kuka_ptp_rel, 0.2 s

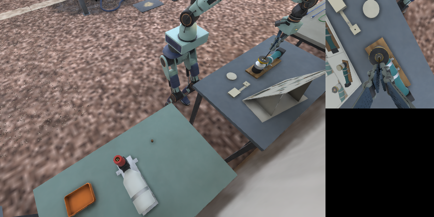R joints -22 40 21 73 -14 69 -29, 510 337 1043, -1 1 -100, -96 29 1, 4. Torso joints 386. Base. Camera 780 -755 1690, -43 29 -86, 59 81 -2

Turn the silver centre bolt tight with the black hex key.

PTP_REL {A1 -3.04, A2 -0.65, A3 -5.56, A4 -0.03, A5 3.74, A6 -0.54, A7 23.08}
GRIP(0.0)
